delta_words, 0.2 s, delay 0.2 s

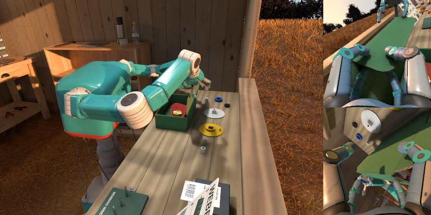R 147 348 908, 25 73 64, -94 2 35, 95, tips 0 -54 123, 53 0 123, 0 55 123, -53 0 123. L 159 369 1149, 23 4 -97, -87 -44 -23, 41, tips 0 27 122, 26 0 123, 0 -28 123, -26 0 123. Base. Camera 1401, -2 45 89, 100 5 0

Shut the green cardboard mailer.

R down 2 tipnear 1 close 2t500501500i500500500m500498500r501500500 L left 5 up 13 away 45 tipaway 3 tipleft 7 open 43t500524501i525500500m500477501r475500500 B500500500
